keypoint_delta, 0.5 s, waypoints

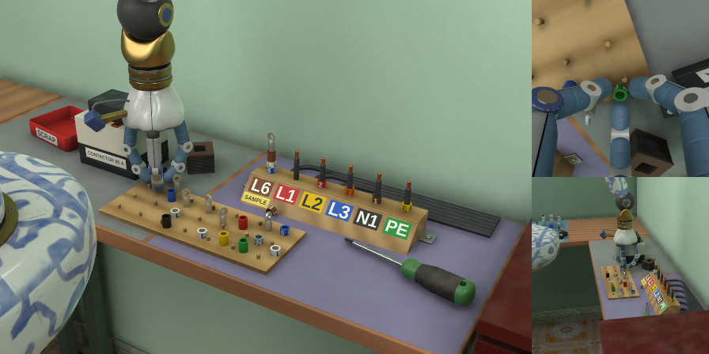R -158 505 915, 0 100 -1, -10 1 99, 18, tips 0 -17 146, 15 9 146, -15 9 146. Base. Camera 1243, 0 48 88, 100 -1 0

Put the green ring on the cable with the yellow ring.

R500501500499500510501500491t500505500i496498500m504498500 B500500500
